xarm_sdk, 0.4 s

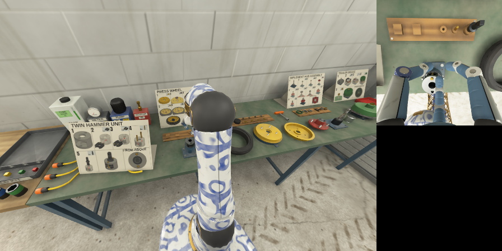R 520 -161 1021, 21 -9 -97, -69 -72 -8, 29, tips 0 -23 147, 20 11 146, -19 11 146. Base. Camera 15 113 1558, 67 -34 -66, -45 -89 0
arm.set_servo_cartesian([520.0, -161.2, 1021.1, -175.1, -12.6, -44.7])
arm.set_gripper_position(175)
arm.move_thumb(0.0, -22.7, 146.6)
arm.move_index(19.7, 11.4, 146.5)
arm.move_middle(-19.4, 11.5, 146.2)
base.move(0.0, 0.0, 0.0)

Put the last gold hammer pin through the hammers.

arm.set_servo_cartesian([568.0, -208.5, 995.0, -171.9, -22.0, -45.7])
arm.move_thumb(0.0, -22.8, 146.6)
arm.move_index(19.5, 11.8, 146.5)
arm.move_middle(-19.4, 11.6, 146.2)
base.move(-0.2, 0.0, 0.0)
